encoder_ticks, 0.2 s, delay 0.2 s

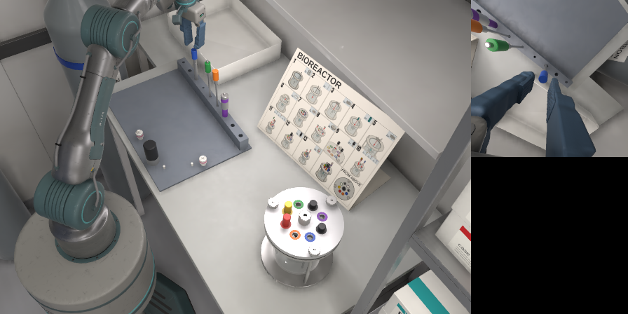R joints -13 42 63 0 75 15, 692 145 214, 0 -1 -100, 5 100 -1, 28. Torso joints 174. Base. Camera -248 -668 1223, 50 34 -80, 56 -83 0
1906,2527,2764,2043,2899,2222,28,174,0,0,2048

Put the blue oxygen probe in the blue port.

1907,2532,2778,2043,2880,2220,28,174,0,0,2048
